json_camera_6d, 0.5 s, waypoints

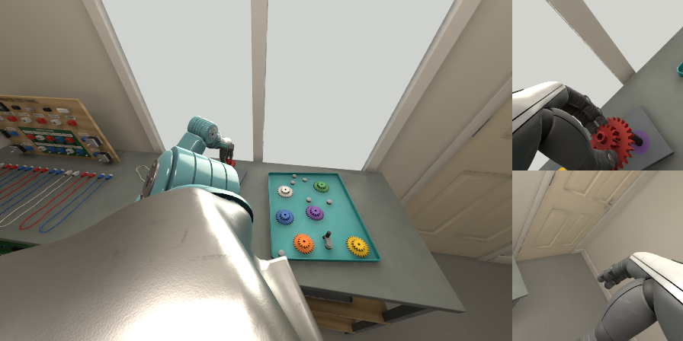R 408 95 1, 0 75 66, 95 -21 24, 96, tips 15 -12 123, 21 106 124, 4 106 125. L -124 -41 719, 0 75 66, -20 65 -74, 31, tips 14 -24 124, 24 -71 125, 6 -69 125. Base. Head 71 42. Camera 577, 0 -75 -66
{"right": {"position": [0.408, 0.095, 0.001], "rotation": [-0.322, -0.629, 0.707, 0.947, -0.213, 0.242], "gripper": 0.096, "thumb": [0.015, -0.012, 0.123], "index": [0.021, 0.106, 0.124], "middle": [0.004, 0.106, 0.125]}, "left": {"position": [-0.124, -0.041, 0.719], "rotation": [0.979, 0.131, -0.153, -0.201, 0.645, -0.737], "gripper": 0.031, "thumb": [0.014, -0.024, 0.124], "index": [0.024, -0.071, 0.125], "middle": [0.006, -0.069, 0.125]}, "base": [0.000, 0.000, 0.000], "head": [1.243, 0.727]}

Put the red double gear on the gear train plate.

{"right": {"position": [0.408, 0.095, 0.001], "rotation": [-0.322, -0.629, 0.708, 0.947, -0.213, 0.241], "gripper": 0.096, "thumb": [0.015, -0.012, 0.123], "index": [0.021, 0.106, 0.124], "middle": [0.004, 0.106, 0.125]}, "left": {"position": [-0.258, -0.085, 0.760], "rotation": [0.995, 0.071, -0.076, -0.104, 0.655, -0.749], "gripper": 0.016, "thumb": [0.016, -0.039, 0.121], "index": [0.023, -0.062, 0.123], "middle": [0.006, -0.064, 0.124]}, "base": [0.000, 0.000, 0.000], "head": [1.242, 0.727]}
